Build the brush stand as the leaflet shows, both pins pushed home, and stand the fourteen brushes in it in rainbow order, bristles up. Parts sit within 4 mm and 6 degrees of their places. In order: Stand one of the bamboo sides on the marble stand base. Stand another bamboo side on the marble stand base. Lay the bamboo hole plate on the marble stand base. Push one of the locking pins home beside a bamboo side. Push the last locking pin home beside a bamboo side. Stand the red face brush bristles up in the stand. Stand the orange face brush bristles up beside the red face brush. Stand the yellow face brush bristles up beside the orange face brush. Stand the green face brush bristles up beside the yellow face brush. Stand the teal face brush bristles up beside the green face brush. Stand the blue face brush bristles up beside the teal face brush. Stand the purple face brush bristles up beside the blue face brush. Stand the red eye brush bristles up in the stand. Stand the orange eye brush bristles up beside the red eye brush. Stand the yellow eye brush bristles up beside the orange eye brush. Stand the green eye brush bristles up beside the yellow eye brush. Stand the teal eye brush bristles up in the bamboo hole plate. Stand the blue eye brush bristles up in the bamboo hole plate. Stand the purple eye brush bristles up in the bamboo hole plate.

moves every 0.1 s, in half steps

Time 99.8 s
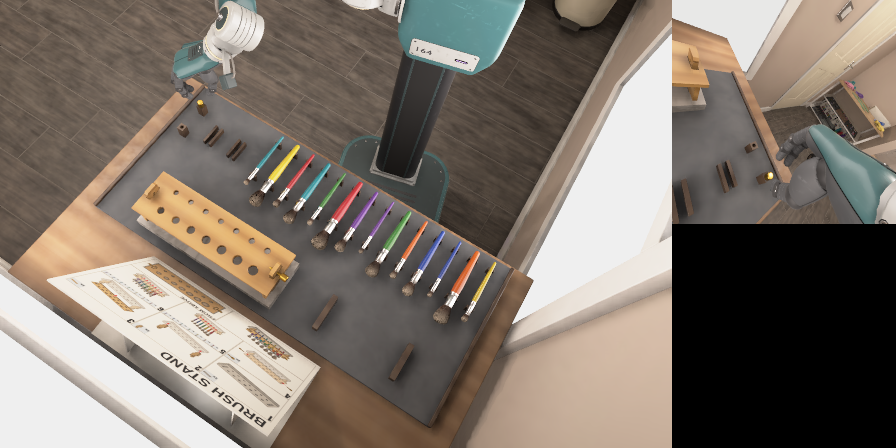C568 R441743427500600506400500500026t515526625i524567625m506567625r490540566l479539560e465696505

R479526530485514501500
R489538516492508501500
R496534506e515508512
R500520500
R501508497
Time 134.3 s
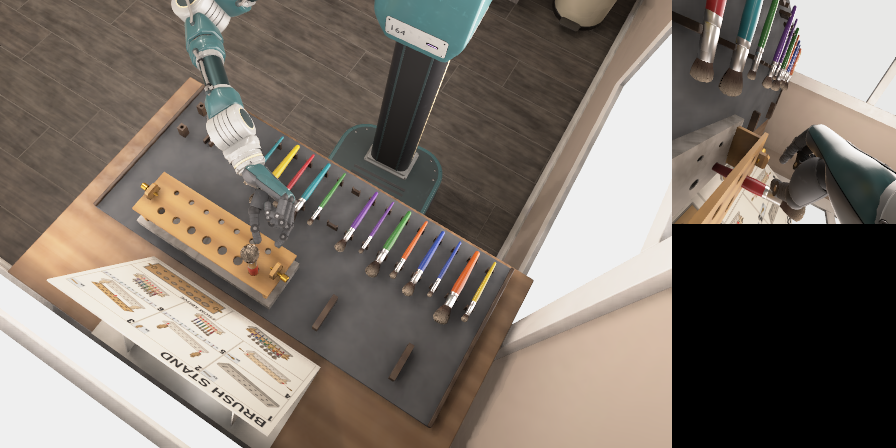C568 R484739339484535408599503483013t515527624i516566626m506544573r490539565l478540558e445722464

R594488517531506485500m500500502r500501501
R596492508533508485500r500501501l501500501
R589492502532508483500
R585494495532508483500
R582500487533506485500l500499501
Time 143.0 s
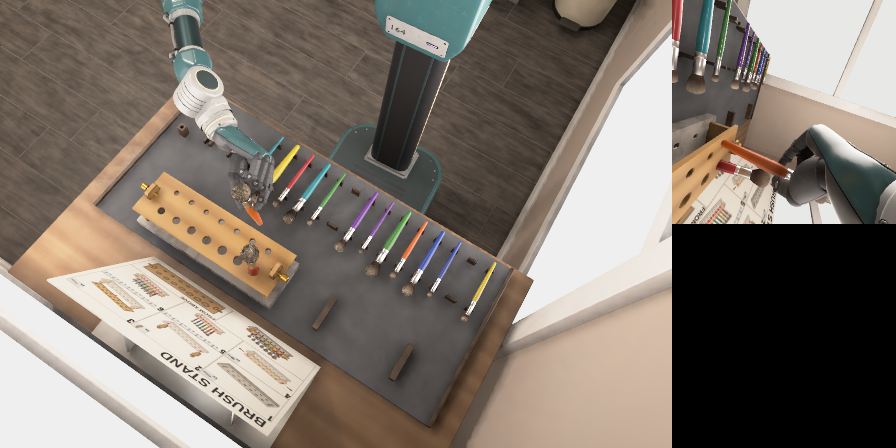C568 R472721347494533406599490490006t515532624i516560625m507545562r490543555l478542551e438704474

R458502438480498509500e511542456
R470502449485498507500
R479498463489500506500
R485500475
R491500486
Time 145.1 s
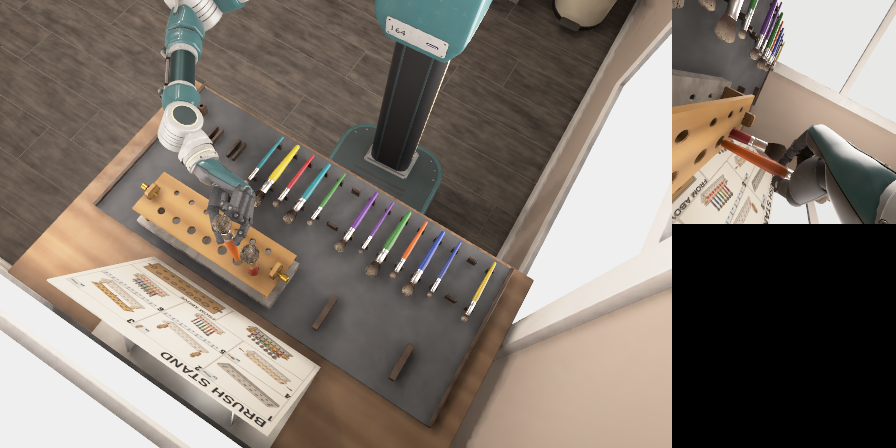C568 R466725334493523403600495492006t515532624i516560625m507545562r490543555l478542551e442715462

R504508499
R503504501
R503502501
hold
hold
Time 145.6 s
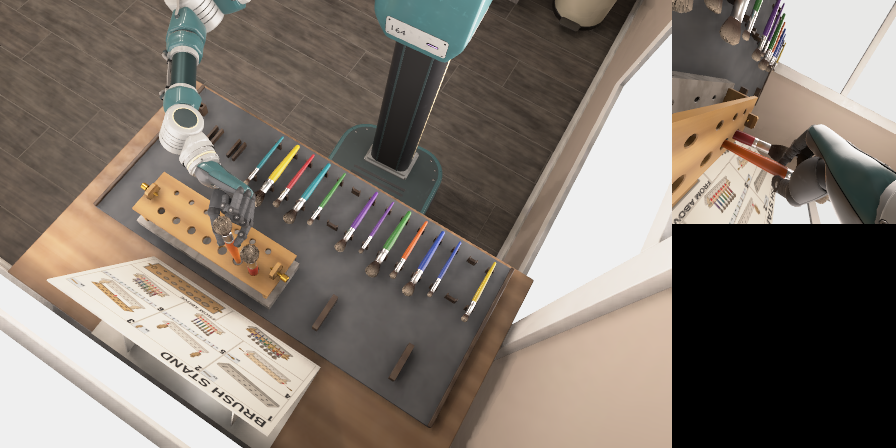C568 R465727334493523403600495492006t515532624i516560625m507545562r490543555l478542551e442716462

hold
R504508501
R504520501
R506532498501500504500
R507538496504500507500e510520492
R509540495505500509500e508516493
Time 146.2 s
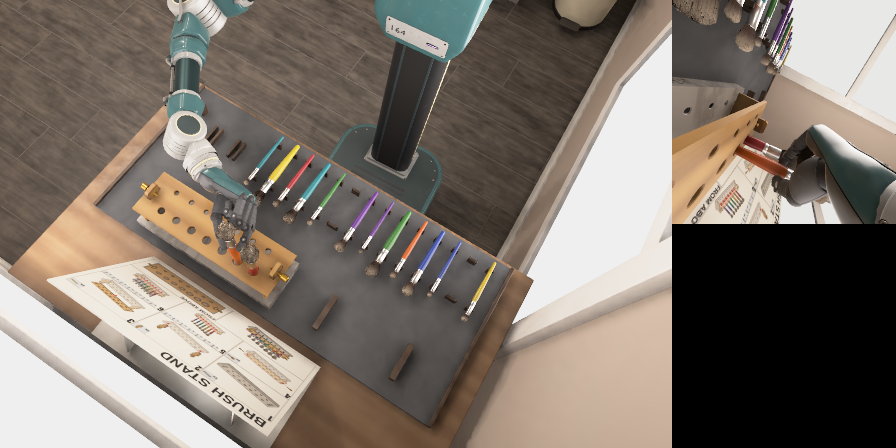C568 R466732333493524403600496492006t515532624i516560625m507545562r490543555l478542551e444719461

R508534497504500507500
R506524500504500505500
R504516501
R502514499
R502514499
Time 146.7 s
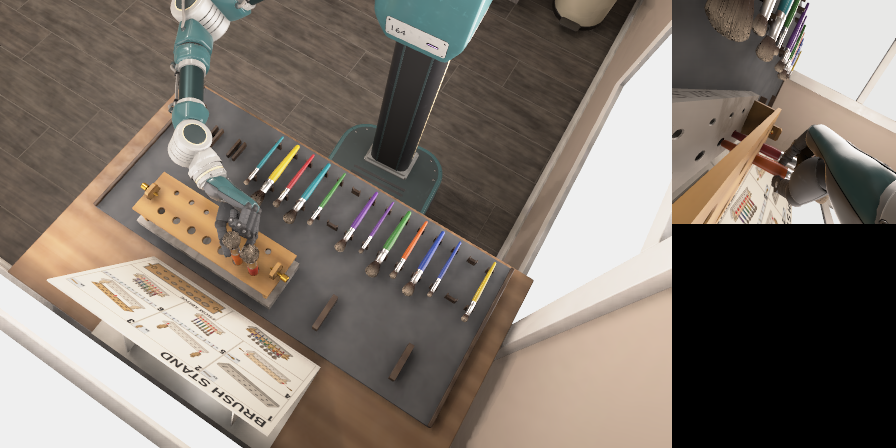C568 R467740333492526404600501492006t515532624i516560625m507545562r490543555l478542551e445721460

R503508501
hold
hold
hold
R502504499
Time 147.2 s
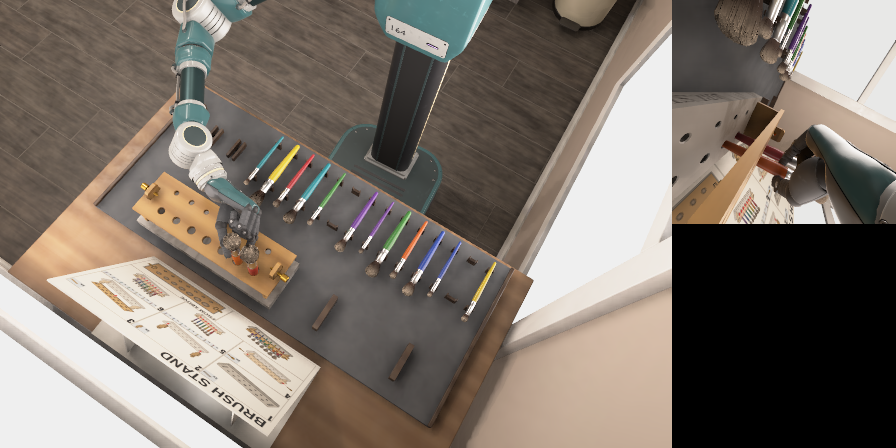C568 R467741333492526404600501492006t515532624i516560625m507545562r490543555l478542551e445722460

R504510499t500506499i501493498
R504510501t500502499i500498499
R504506501t500499500i500501500
Rt500499500i500502500
Rt500498500i500502500
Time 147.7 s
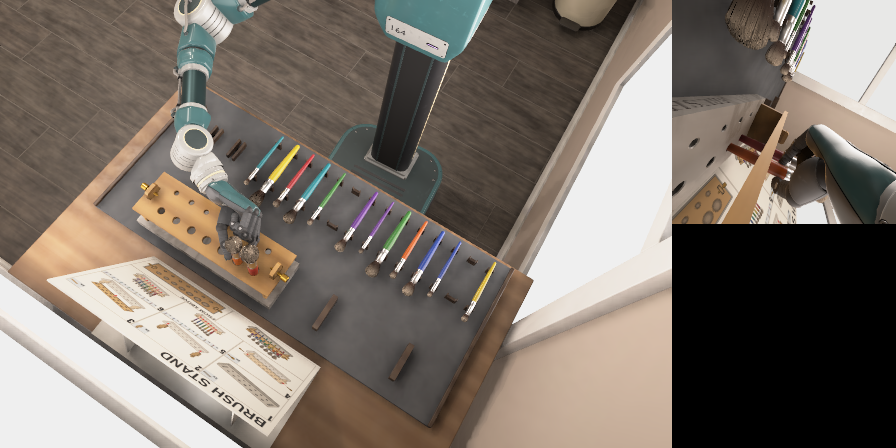C568 R467744333492526404600501492008t515530624i516561626m507545562r490543555l478542551e446723460

Rt500498500i499502500
Rt500497500i499503500
Rt500499500i499504500m500499505r500498504l500498504
R503498503i500503500m500498507l500499503
R504498513m500499508r500498507l501499506
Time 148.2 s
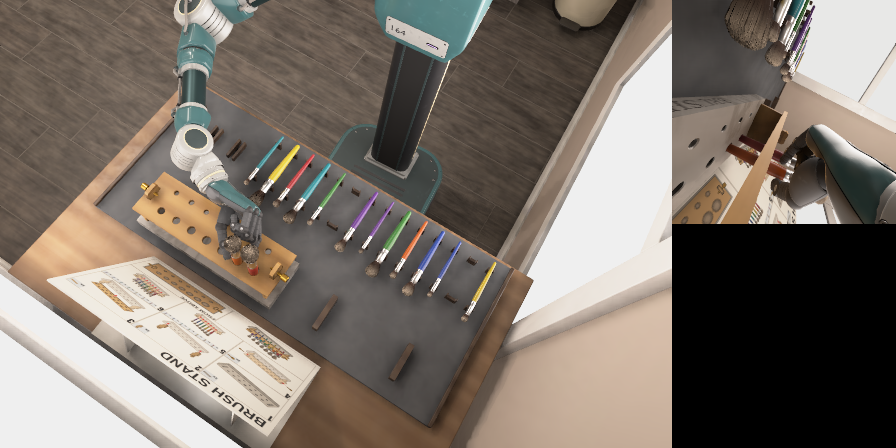C568 R467744333492526404600501492012t515528624i515566626m507544567r490542559l478540554e446723460

R505494528m500500504r500500504l501499504
R507484544m500501503r500500504l501499504
R509478558504502499500m500500502l500500502e484470554
R519478568515504493500r500500502l500500502e477448556
R527480569526504489500m499500502e475432551
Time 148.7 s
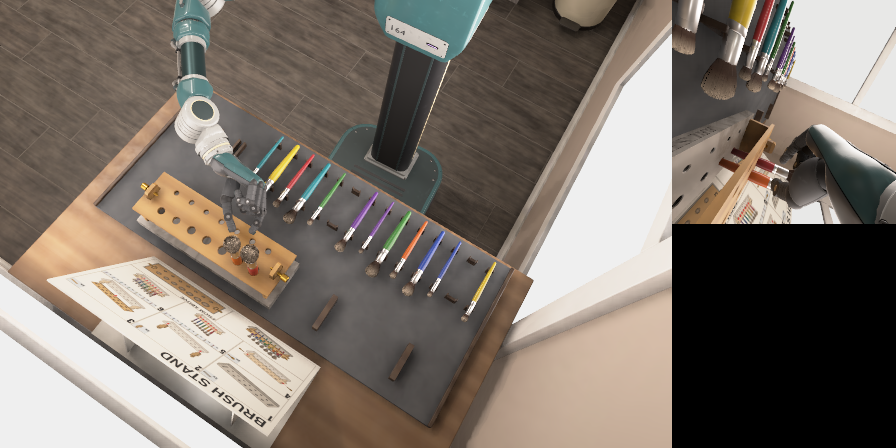C568 R469740345491531405600499490012t515528624i515566626m507544572r490541564l479539559e442716472

R533484565533506487500r500499501
R531488559535506486500m500500502r500499501
R526492550535506486500
R521496544535506486500
R515500533535508486500
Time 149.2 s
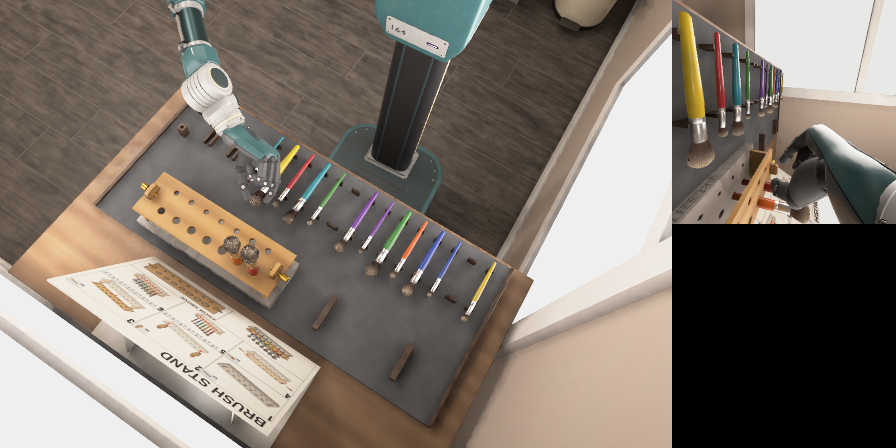C568 R476738362492562422598489482012t515528624i515566626m506544574r490540566l479539560e438701480

R508504525537508485500
R504506518537506485500
R502508512535506486500
R501510510535508486500
R501510510535508486500e496492476
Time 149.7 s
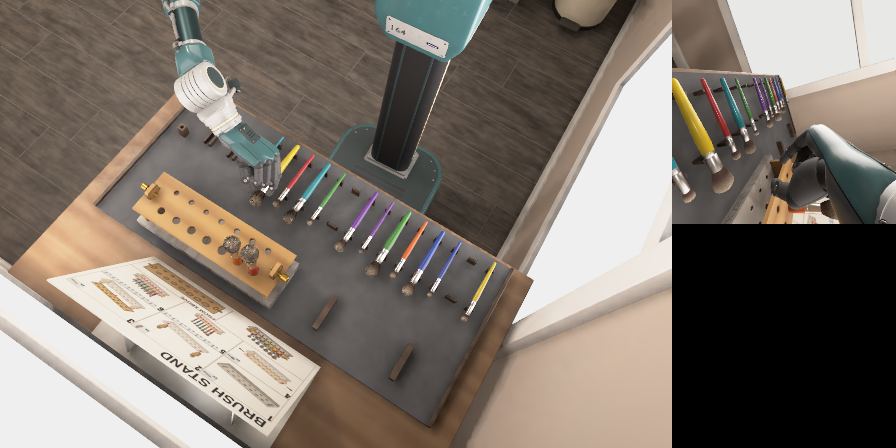C568 R477741366498583444595484472012t515528624i515566626m506544574r490540566l479539560e437698476

R499510511535508486500e496492476
R499510511535506486500e497496473
R501512510535506484500
R499512509533508487500
R499512511535508486500
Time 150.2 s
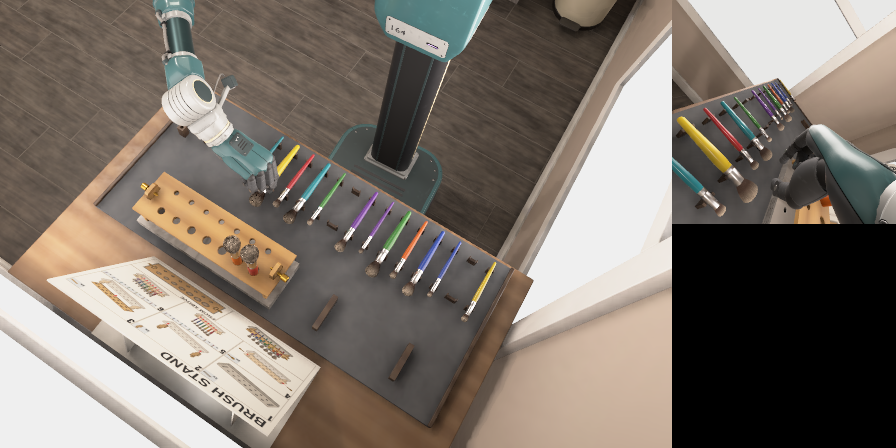C568 R476745371509597477589482459012t515528624i515566626m506544574r490540566l479539560e437697469

R499512511535506486500
R499512509535506486500
R499512509533508487500
R501512508532506487500
R501516510528506488500
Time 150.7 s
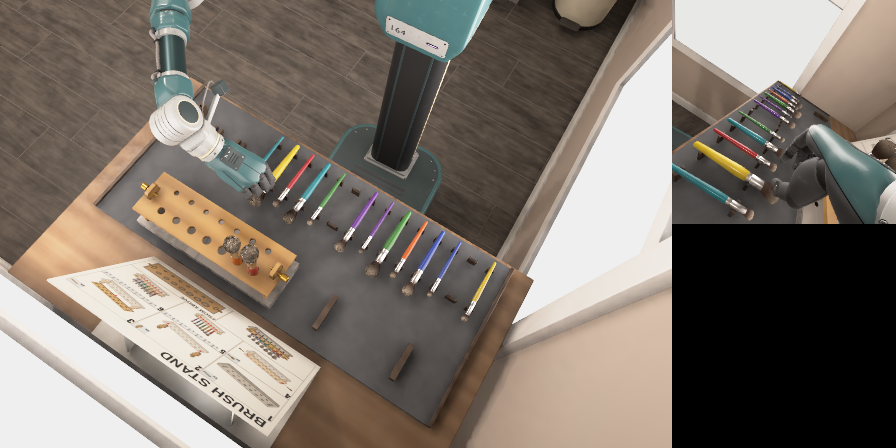C568 R476749374522597506584484449012t515528624i515566626m506544574r490540566l479539560e437699461

R504526513521504493500
R508534516513502496500e501506497
R508530512
R506518506502500499500
R506508504
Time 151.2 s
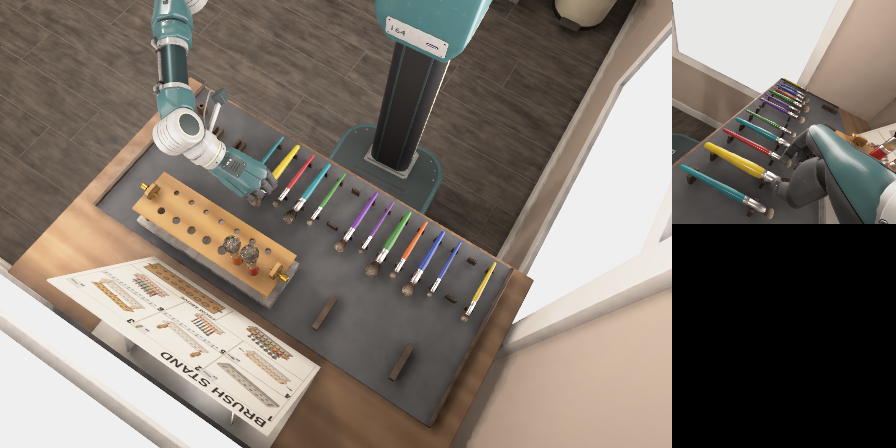C568 R477756377526596515583486446012t515528624i515566626m506544574r490540566l479539560e438701460

R503502501
hold
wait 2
R511508513
R519518525499502498500
R520526529
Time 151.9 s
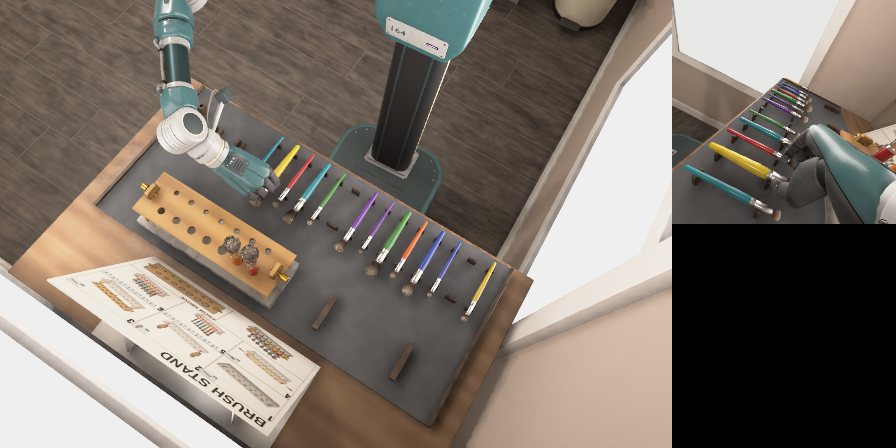C568 R478757379526596515583486446012t515528624i515566626m506544574r490540566l479539560e438702462

R518528523
R513526514
R506518504
R503508501
R503502501
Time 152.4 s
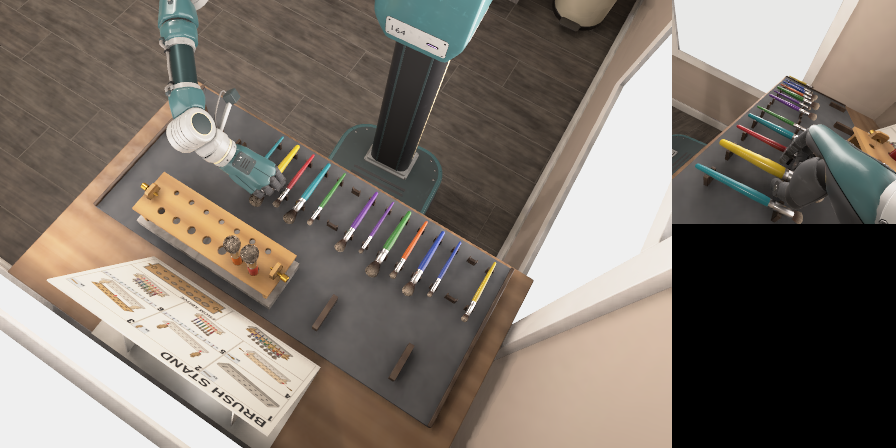C568 R481763383526595514582485445012t515528624i515566626m506544574r490540566l479539560e438703465

R503500501
Rt500502500i500496500
Rt500504500i500494500
Rt500504500i500494500
Rt500504500i501494500
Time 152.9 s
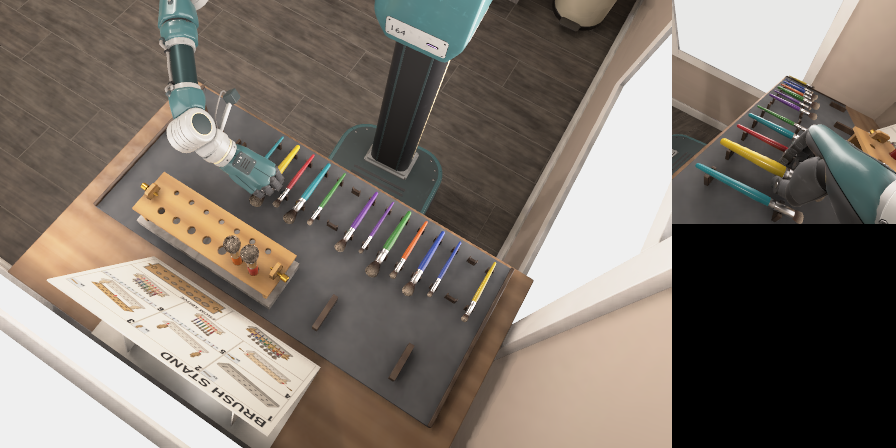C568 R481764383526595514582485445006t515531624i515561626m506544574r490540566l479539560e438703465

Rt500504500i501494500
Rt500502500i500496499
Rt501506498i501492497m500500497r500500498l500500498
Rt501508497r500500497l501500497
Rt501510497i502491497m500500497r500500497
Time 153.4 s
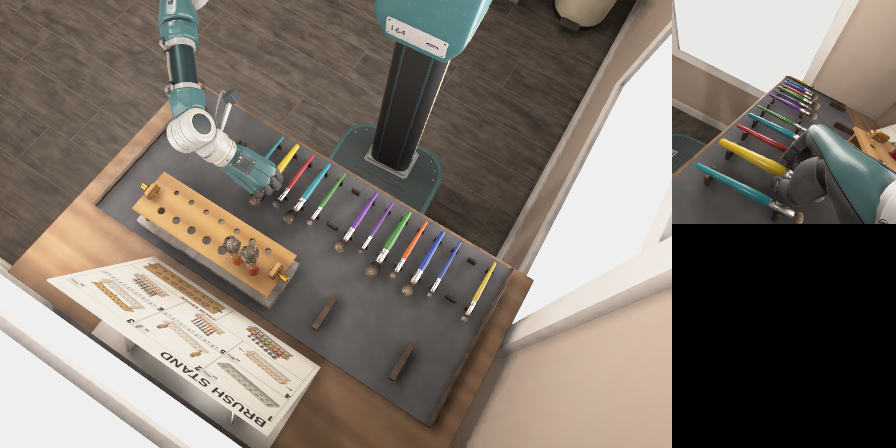C568 R481764383526595514582485445004t515532624i516558626m507544572r490540563l479539558e438703465

Rm500500497r500500497l501501497
Rm500500497r500500497
Rm500500497r500500497l500500498
Rm500500497r500500497l500500498
R503496501
R503480501t501509498m500500497r500501498l500501498
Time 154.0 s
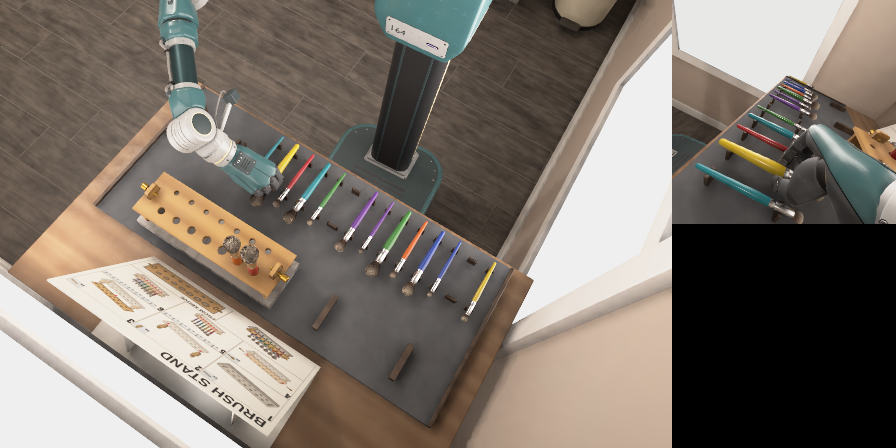C568 R481764383526595514582485445004t515532624i516558626m507544567r490540559l479540554e438703465

R502460499498500501500
R501446496489498504500
R497442492478496510500m500501498r499501499l500501499e494474521
R496450489470496512500e496476525
R495462485467496513500e498486526
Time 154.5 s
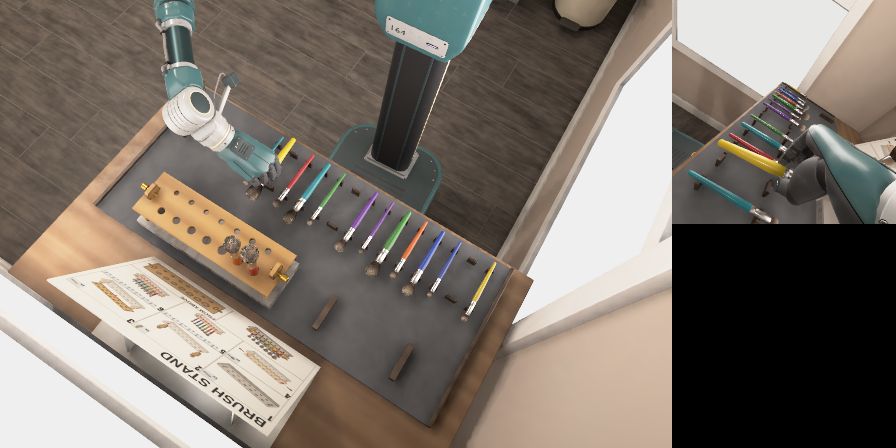C568 R480751381521598501584483449005t515532624i517558626m507545564r490541557l478542552e437698469

R497468484465494514500r500501499e499490528
R495468485464494512500
R495468485464494512500
R495468485465494514500
R497468484465494514500
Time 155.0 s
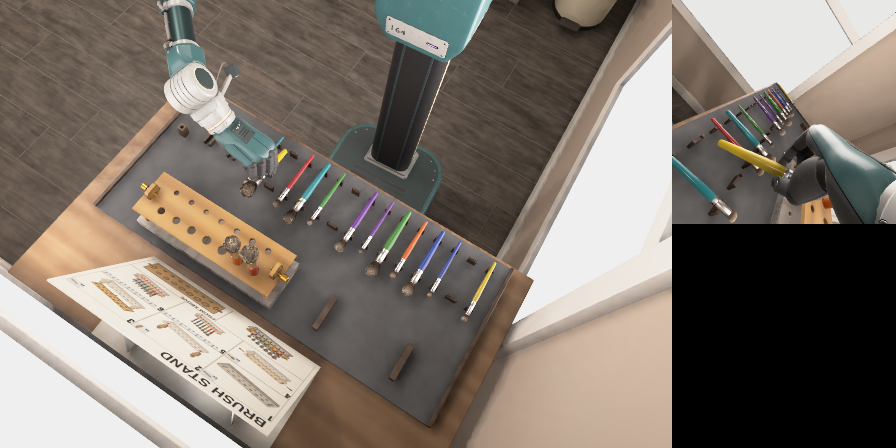C568 R477742375509595469589479461005t515532624i517558626m507545563r490542556l478542552e437696476

R497470484465496514500
R495470485465496514500
R495470485465494514500
R494470483462494513500
R496472482464494512500
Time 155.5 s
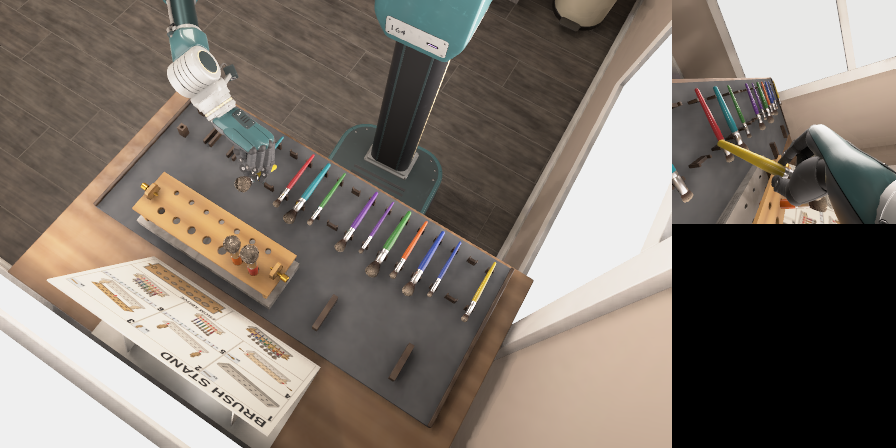C568 R475735370500582443593480471005t515532624i517558626m507545563r490542556l478542552e438695482

R496470482465494514500
R494470483465494514500
R495472485465494514500e503500516
R494472483465494514500e503504509
R491474473462494513500e503514501
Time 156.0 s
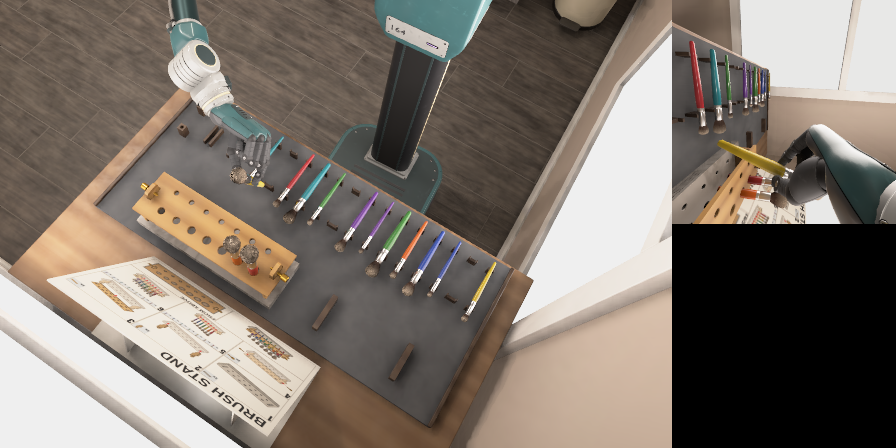C568 R472726364494559419597484482005t515532624i517558626m507545563r490542556l478542552e438696485

R483478463464494512500t502509498i500491498r500501500e503528490
R469486445467496513500e504544467
R457494428470496512500e504554450
R457500428476496510500e508558442
R462502439481498506500e514558447
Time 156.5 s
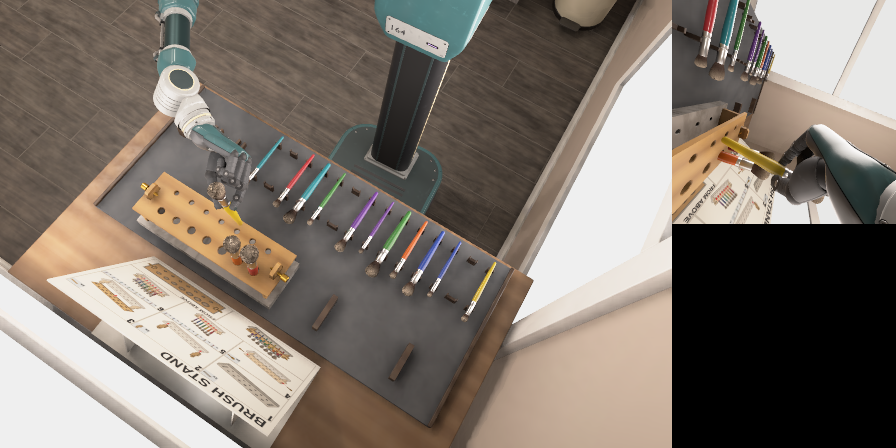C568 R464722350493531405599491490005t516532625i516559626m507545563r490543556l478542552e439708475

R473502456487500504500e513544458
R481502468491500505500
R489500480
R496498489
R498496494
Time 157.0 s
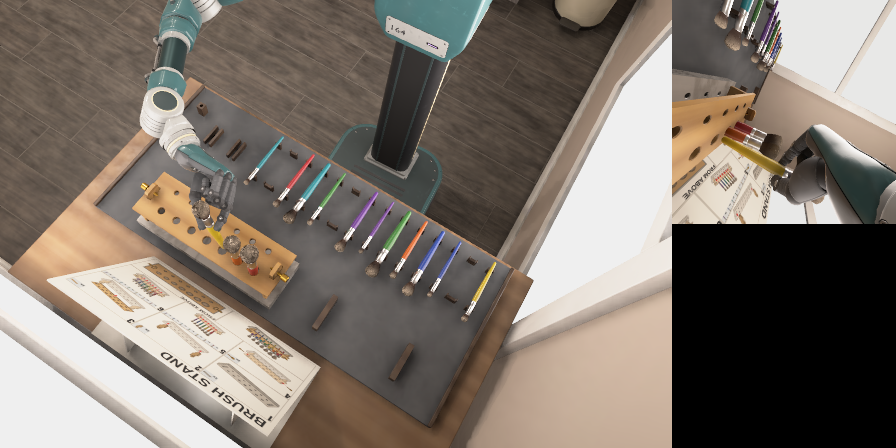C568 R457723340493523403600494492005t516532625i516559626m507545563r490543556l478542552e442714467

hold
hold
hold
hold
R507502502500500506500
R509506501500500513500
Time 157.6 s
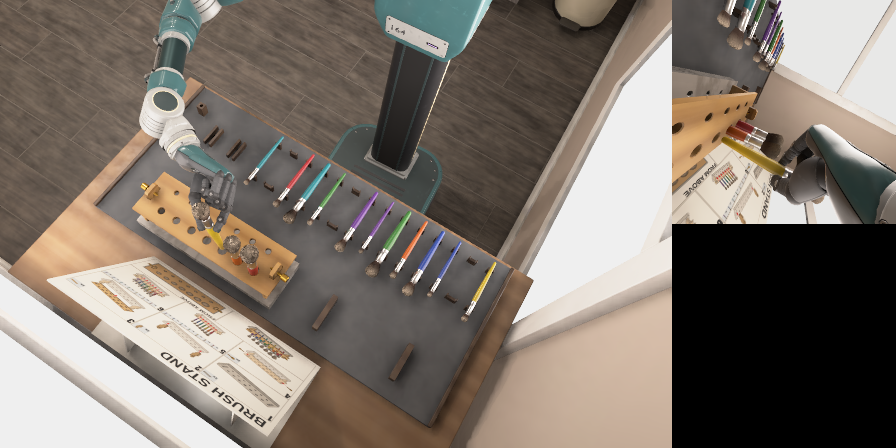C568 R457723339493523403600497492005t516532625i516559626m507545563r490543556l478542552e441714467

R506508500
R506510500501500504500
R504512501t500509498i502491497
R504510501
R503506501
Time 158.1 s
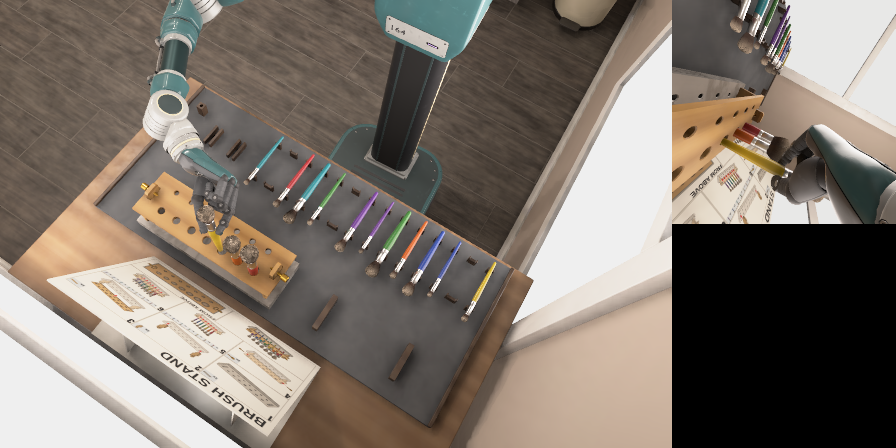C568 R458726339492523403600500492005t516532625i516558626m507545563r490543556l478542552e442714467

hold
hold
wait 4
R504508499499500496500
R504520499497500492500
R506534498501500497500e513532496
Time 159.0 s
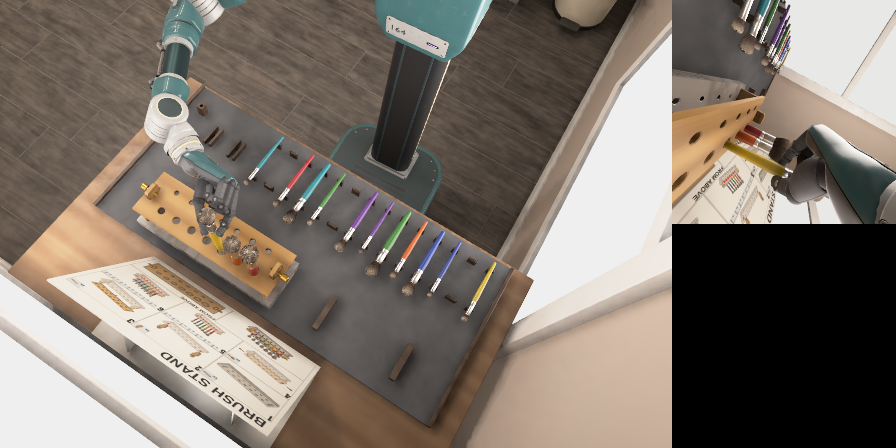C568 R458727339492523403600498492005t516532625i516558626m507545563r490543556l478542552e443717467

R507540496504500505500e511526494
R509540495504500507500e506514494
R508532497504500507500
R506524500
R504518501
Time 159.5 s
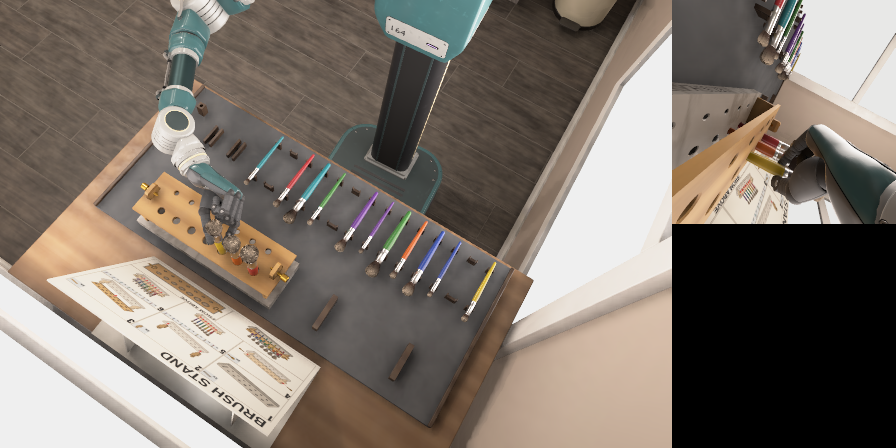C568 R459737338492525404600502492005t516532625i516558626m507545563r490543556l478542552e444721466

R502514499
R502512499
R503506501
hold
hold
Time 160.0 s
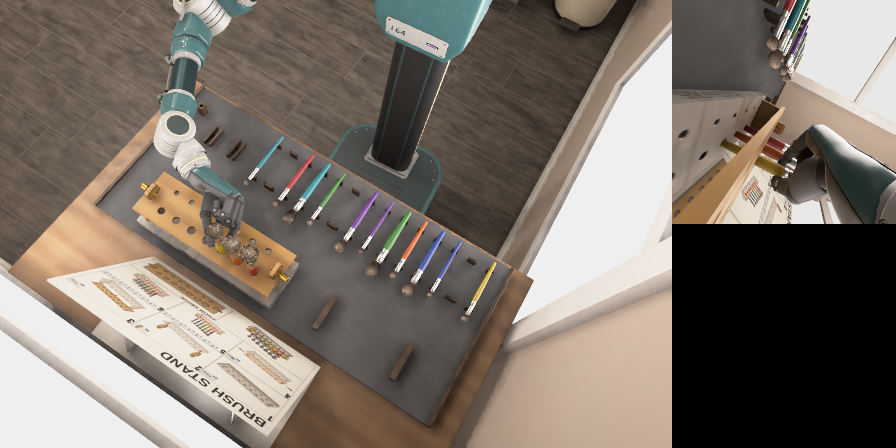C568 R459741338492526404600502492005t516532625i516558626m507545563r490543556l478542552e445722466

hold
R504506499
R504510499t500507498i500494498
R504510501t500502499i500498499
R503506501t500499500i500501500
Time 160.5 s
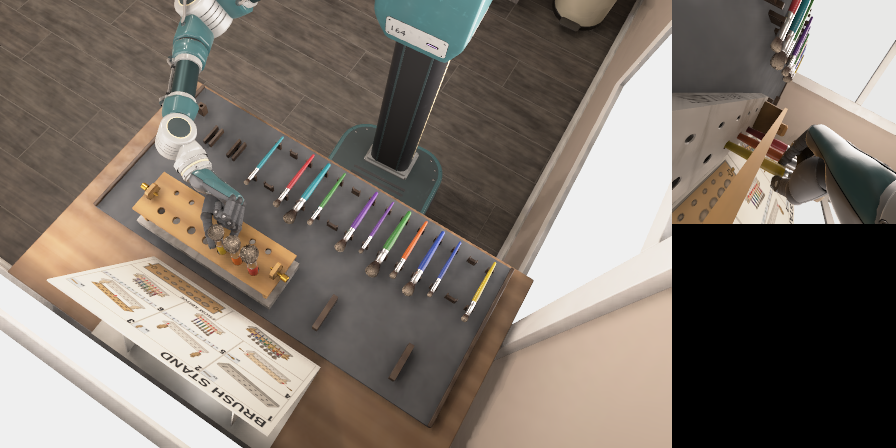C568 R459743338492526404600502492006t515531625i516559626m507545563r490543556l478542552e446723465

R503504501t500499500
Rt500498500i500502500
Rt500498500i500502500
Rt500495500i499507500m500500502r500499501l500499501
Rt500497500m500501504r500498504l501498503
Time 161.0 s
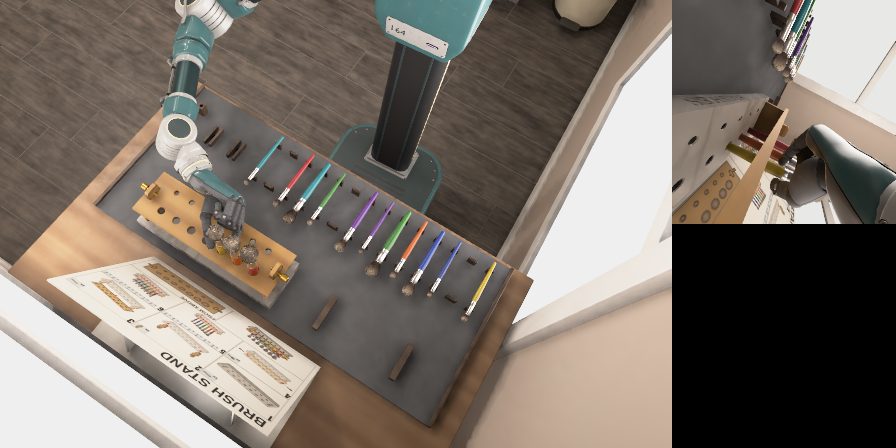C568 R459743338492526404600502492013t515527625i516564626m507545565r490542557l478541552e446724465

Rt500500499i499504499m500499506l500499502
Ri500500499m500500504l501499505
R503496509t500501500m500498505r500498504
R505494520t500501500i500499500m499499505r500499506l501499505
R506490536t500504499i500496499r500500504l500500502
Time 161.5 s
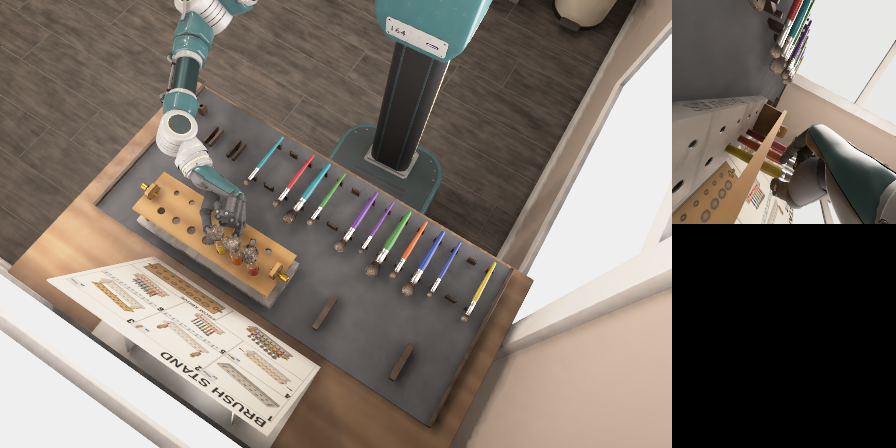C568 R459742341492526404600502492011t515528624i515566625m506543573r490540565l479539559e446723467

R510482547t500501500i499500500r500501502l500500501
R530478551509502497500t500502500i500498500e484462548
R558480546520504491500t500505499i501495499m500500498r500501498l500500498e479444537
R575484534528506488500t500499500i500501500m500500501r500500501l500500501
R582488525532506487500r500500501l500500501
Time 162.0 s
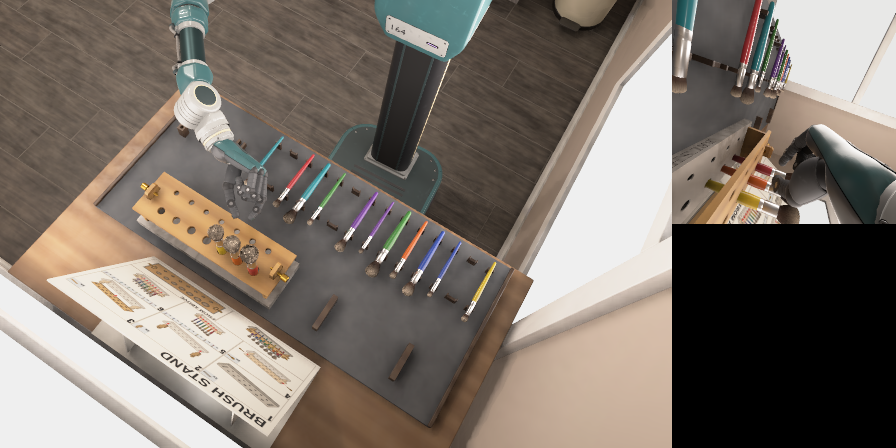C568 R469738352490538408599498489006t516532623i516562625m506543573r490541565l479539558e441712477

R580492517533506487500i499503501
R576494512533508487500
R571496505533508487500
R569500498533506485500
R563504487535506484500e498492437
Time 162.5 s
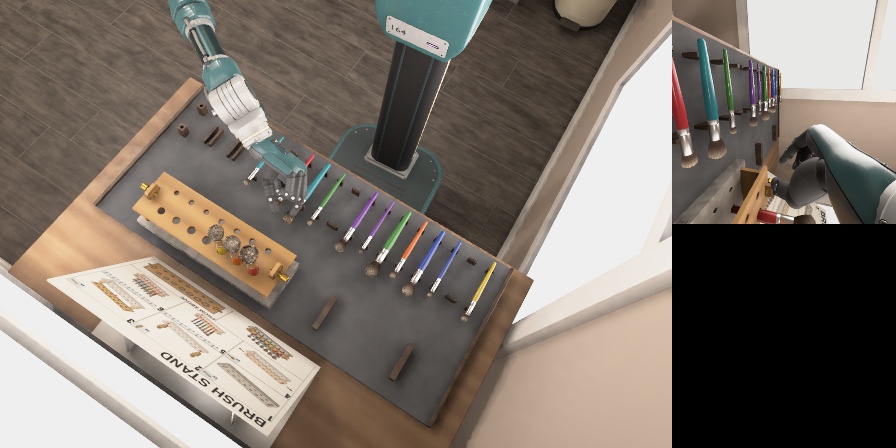C568 R491738354493567426597489480011t515529624i515566626m506543575r490540566l478539560e438704468

R559506480535508486500
R556508477533508487500
R556510477533508485500
R556508477533508485500
R555508475532506487500
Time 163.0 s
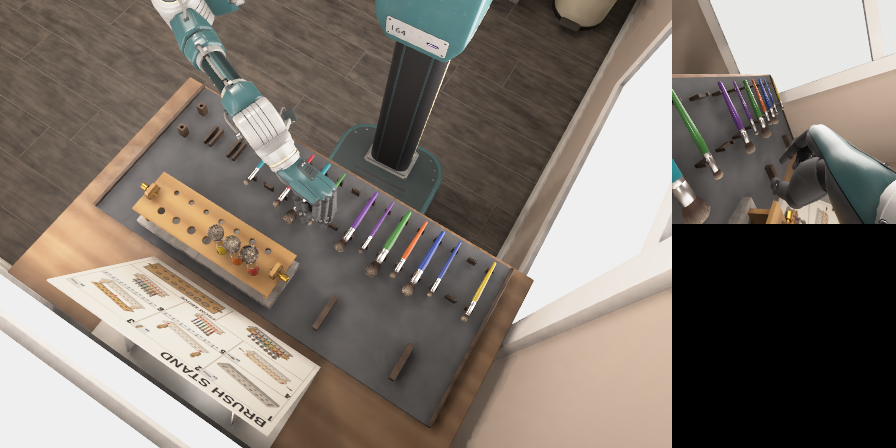C568 R505742348499587451594483469011t515529624i515565626m506543575r490540566l478539560e440704448

R553510476532506487500
R553510476533508485500
R555510475533508485500
R555510475532506487500e530498433
R553512476532506487500
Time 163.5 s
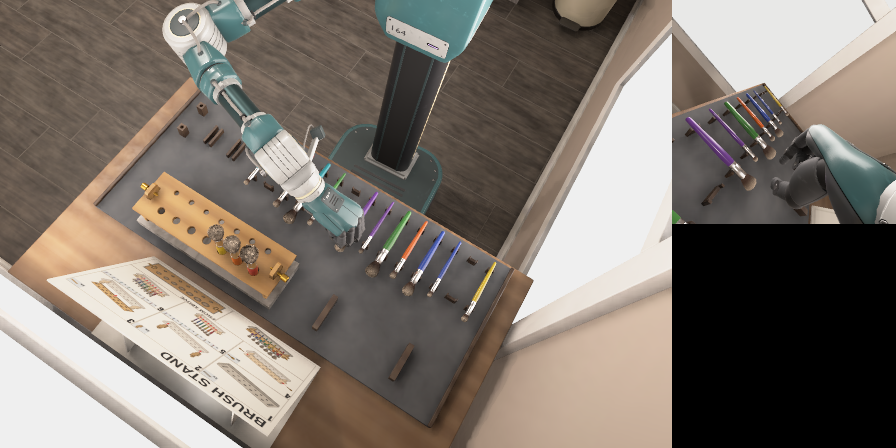C568 R520745342509597479589482459011t515529624i515565626m506543575r490540566l478539560e447705430

R552512474532506487500
R553512476531506485500
R553512476531508485500
R549514477530506488500
R546514480526506489500
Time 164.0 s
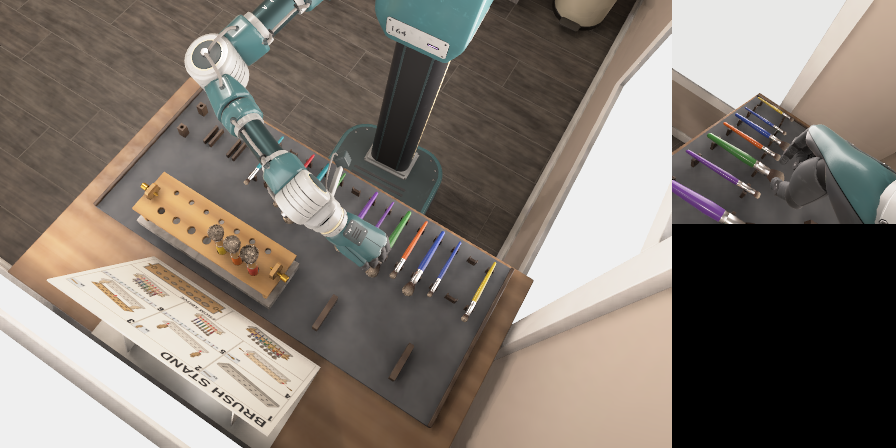C568 R534749337522597507585485449011t515529624i515565626m506543575r490540566l478539560e459707414

R537522490520504491500
R528532501513502496500
R517530507
R511520507e501504502
R506510504
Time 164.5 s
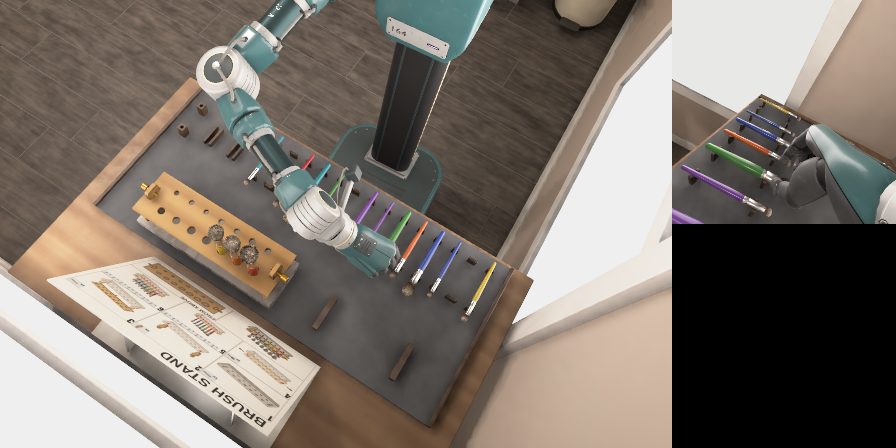C568 R539756337525596515583487446011t515529624i515565626m506543575r490540566l478539560e464711410

hold
hold
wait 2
R511508513499502498500
R517518524
R518526528
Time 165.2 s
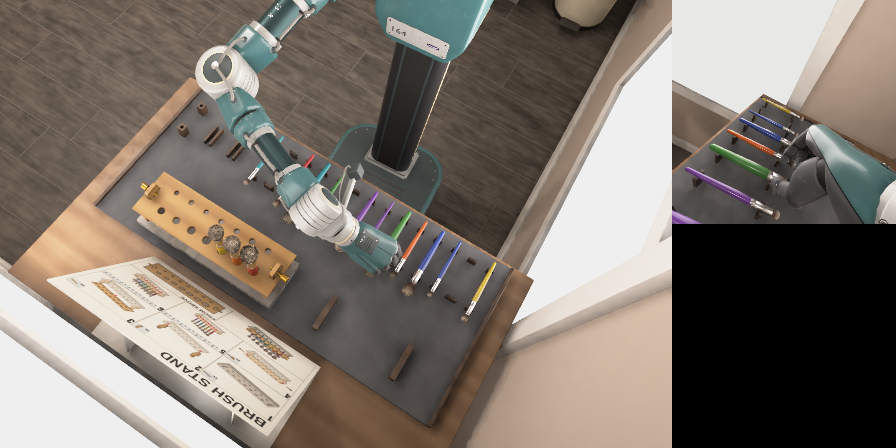C568 R540757339526596514583486445011t515529624i515565626m506543575r490540566l478539560e463712412

R518530523501500497500
R513526514
R506518506
R503508501
hold
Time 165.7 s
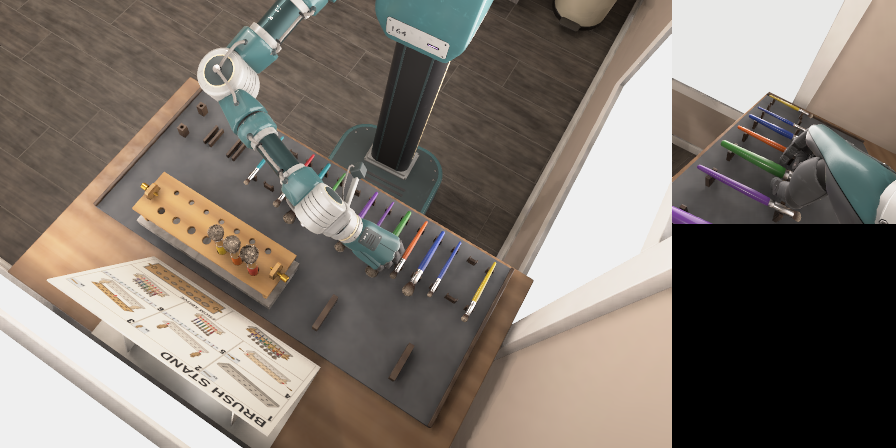C568 R543763343527595515582485445011t515529624i515565626m506543575r490540566l478539560e463716414

hold
Rt500502501i500496500
Rt500504501i501494500
Rt500505500i501494500
Rt500506500i501494500
Rt500502499i500497499
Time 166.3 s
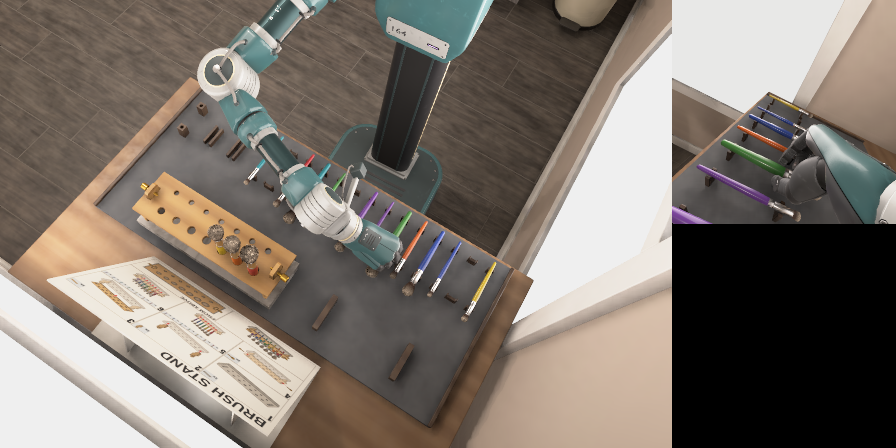C568 R543763343527595515582485445004t515532625i516560626m506543575r490540566l478539560e463716414

Rt500505498i500494498m500500499r500500499l500500499
Rt501508497i501492497m500500497r500500497l501500497
Ri501493498
R503500501m500500497r500500497l501500497
Rt500508498m500500497r500500497
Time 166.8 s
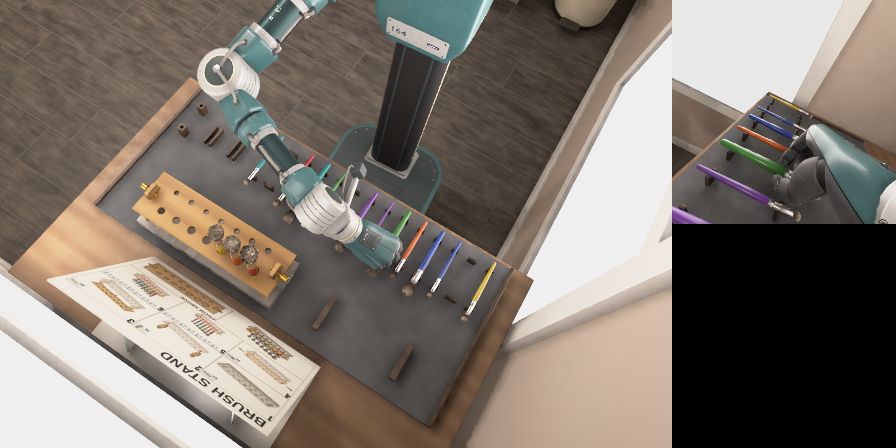C568 R543763343527595515582485445003t515533624i516559626m506544572r490540563l479539557e463716414

Rm500500497r500500497l500500498
R503496501
R501480502m500500497r500501497l500501498
R497462503497500503500
R480448509487498506500t501508498m500500497l500501498
